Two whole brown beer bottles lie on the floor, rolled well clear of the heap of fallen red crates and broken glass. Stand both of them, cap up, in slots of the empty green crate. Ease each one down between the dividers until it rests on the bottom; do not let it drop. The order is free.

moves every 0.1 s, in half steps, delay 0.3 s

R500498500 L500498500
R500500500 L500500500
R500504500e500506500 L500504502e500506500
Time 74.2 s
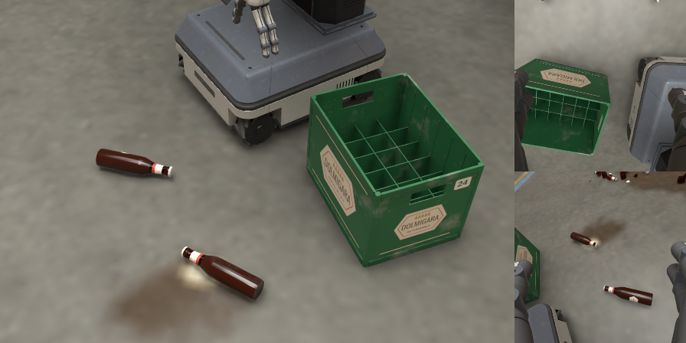C547 R394716630519547414403522491126t500425646i512574647m488574647e402674692 L492711555501600501448499585126t500575645i512426647m488426647e498644577

R500512502e500514500 L500510502e500514502
R502518502e502520502 L500518500e500522500
R502522500e502526500 L500524500e500526500
R500528500e500532500 L500530500e500532500
R500536500e500538500 L500536502e500538500
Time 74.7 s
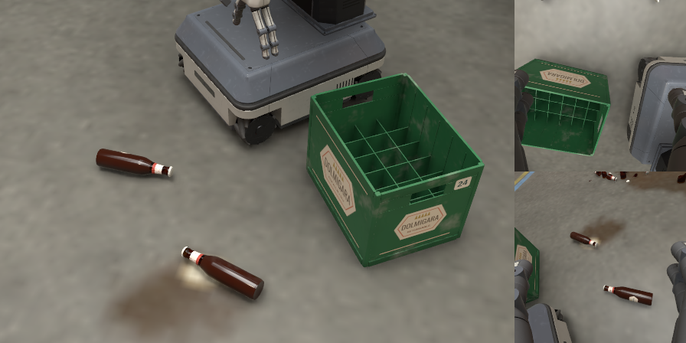C547 R394718631519547414403522491126t500425646i512574647m488574647e402676692 L492712555501600501448499585126t500575645i512426647m488426647e498645577

R500542502e500542500 L500540502e500542500
R500548502e500548500 L500546500e500548500
R500546500e500548500 L500546500e500546498
R500542500e500544500 L500542500e500544500
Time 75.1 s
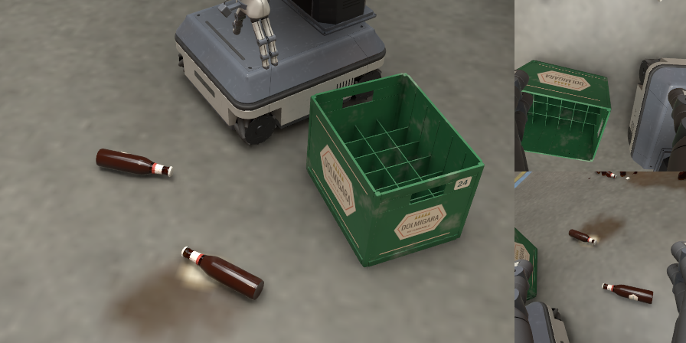C547 R394724630519547414403522491126t500425646i512574647m488574647e402682692 L492718554501600501448499585126t500575645i512426647m488426647e498652577

R500538500e500540500 L502538502e500540500
R500536500e500538500 L502536502e500540500
R500540500e500542500 L500540500e500542500
R500536502e500538500 L500536500e500538500
